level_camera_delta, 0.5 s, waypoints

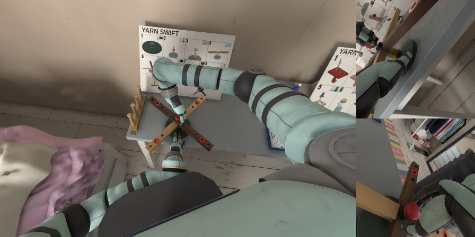R 23 575 334, -1 100 -1, 51 0 -86, 32, tips 13 17 104, 17 62 105, 4 62 105. L 7 671 205, -14 99 5, -12 4 -99, 25, tips 47 -87 63, 23 -121 81, 4 -129 85. Base. Camera 671, 3 87 49, 100 -4 0

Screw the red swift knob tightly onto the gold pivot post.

R501500501500498499491t500504500i501496500m499494500 L499505499496500500485t500500500i500500500m502514513 B500500500
